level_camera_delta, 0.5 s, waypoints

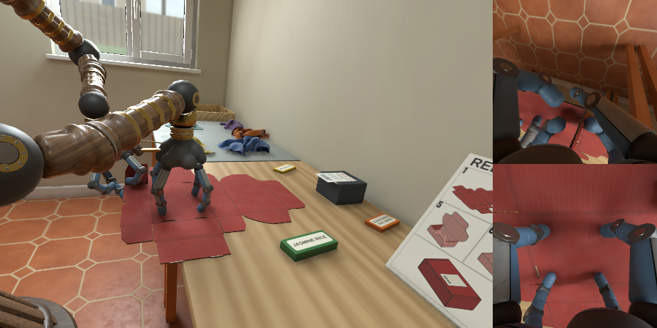R -151 359 714, 0 100 1, 43 0 90, 121, tips 0 -70 179, 70 0 179, 0 71 179, -69 0 179. L -336 399 788, 37 91 -20, -86 42 30, 15, tips 0 0 179, 34 0 132, 0 -34 132, -34 0 132. Base. Camera 380, 3 31 95, 99 -10 0

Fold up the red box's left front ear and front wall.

R500515500499500500498t500500500i499503502m501497500r494504501 L511453504499500500499t500499500i500500500m500500501r500500501 B500500500
